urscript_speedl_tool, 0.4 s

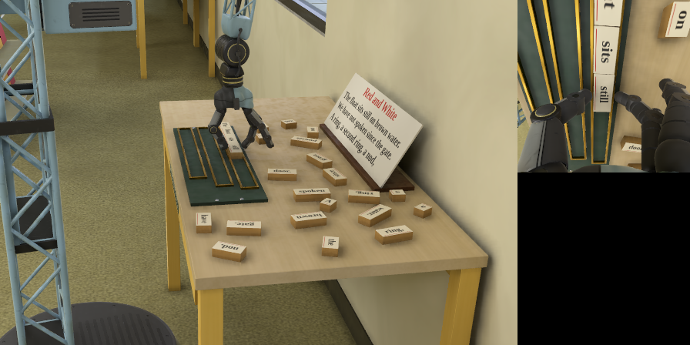R -55 704 1963, 4 100 2, 98 -4 19, 39, tips 0 -33 176, 30 101 173, 0 30 178, -30 101 173. Base. Camera 754, 1 38 93, 100 -2 0

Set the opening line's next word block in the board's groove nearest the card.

speedl(in_tool([0.103, 0.093, -0.055, 0.01, -0.01, -0.09]), a=5)
rq_move(189)
set_thumb([0.000, 0.000, 0.000])
set_index([0.000, 0.034, -0.025])
set_middle([0.000, 0.000, 0.000])
set_ring([0.000, 0.030, -0.024])
set_base([0.000, 0.000, 0.000])
